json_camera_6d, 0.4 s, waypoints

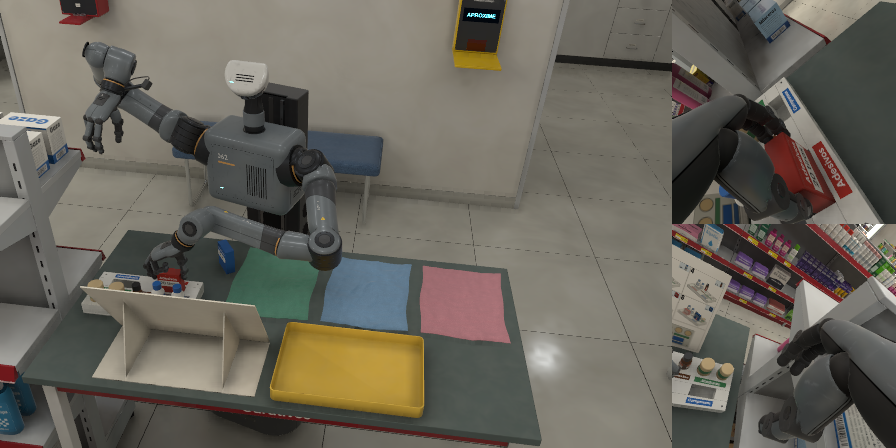R -628 -224 1667, -5 84 54, -45 46 -76, 58, tips 17 10 124, 27 84 124, 6 84 124, -13 40 67. L -486 145 1759, -4 84 55, 99 9 -7, 66, tips 17 -3 124, 27 -86 124, 6 -86 124, -13 -41 61. Base. Camera 1200, 4 -83 -55
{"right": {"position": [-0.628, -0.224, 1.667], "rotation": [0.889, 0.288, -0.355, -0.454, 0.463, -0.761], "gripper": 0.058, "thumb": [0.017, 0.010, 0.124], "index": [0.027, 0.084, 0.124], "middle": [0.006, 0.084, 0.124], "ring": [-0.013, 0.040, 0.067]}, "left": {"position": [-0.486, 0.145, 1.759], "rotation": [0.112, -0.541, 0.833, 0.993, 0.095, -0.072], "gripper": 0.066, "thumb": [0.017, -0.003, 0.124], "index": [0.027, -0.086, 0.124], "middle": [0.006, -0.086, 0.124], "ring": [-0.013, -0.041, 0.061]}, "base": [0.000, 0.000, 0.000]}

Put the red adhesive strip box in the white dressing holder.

{"right": {"position": [-0.628, -0.224, 1.667], "rotation": [0.889, 0.288, -0.355, -0.454, 0.463, -0.761], "gripper": 0.058, "thumb": [0.017, 0.010, 0.124], "index": [0.027, 0.084, 0.124], "middle": [0.006, 0.084, 0.124], "ring": [-0.013, 0.040, 0.067]}, "left": {"position": [-0.485, 0.153, 1.765], "rotation": [0.112, -0.541, 0.834, 0.993, 0.095, -0.072], "gripper": 0.052, "thumb": [0.017, -0.007, 0.124], "index": [0.027, -0.084, 0.124], "middle": [0.006, -0.083, 0.124], "ring": [-0.013, -0.041, 0.061]}, "base": [0.000, 0.000, 0.000]}
